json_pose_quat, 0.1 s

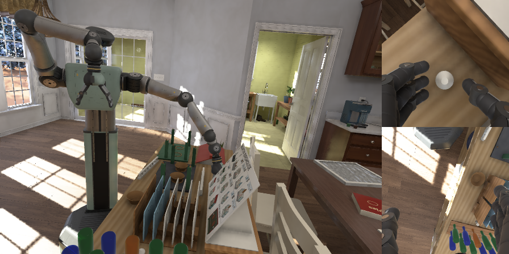R 408 52 508, 0 0 -100, 0 100 0, 126, tips 0 -75 145, 23 74 147, 0 74 147, -23 74 147. L 497 744 51, 37 16 -91, 38 -92 -1, 46, tips 0 33 145, 23 -31 146, 0 -31 147, -23 -31 147. Base. Camera 1508 234 709, -93 26 -27, 25 96 9
{"right": {"position": [0.408, 0.052, 0.508], "rotation": [0.001, 0.000, -1.000, 0.001], "gripper": 0.126, "thumb": [0.000, -0.075, 0.145], "index": [0.023, 0.074, 0.147], "middle": [0.000, 0.074, 0.147], "ring": [-0.023, 0.074, 0.147]}, "left": {"position": [0.497, 0.744, 0.051], "rotation": [0.044, -0.960, -0.191, -0.202], "gripper": 0.046, "thumb": [0.000, 0.033, 0.145], "index": [0.023, -0.031, 0.146], "middle": [0.000, -0.031, 0.147], "ring": [-0.023, -0.031, 0.147]}, "base": [0.000, 0.000, 0.000]}

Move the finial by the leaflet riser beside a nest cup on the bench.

{"right": {"rotation": [0.000, -0.001, -1.000, 0.001]}, "left": {"position": [0.497, 0.744, 0.029], "rotation": [0.044, -0.959, -0.191, -0.203]}}
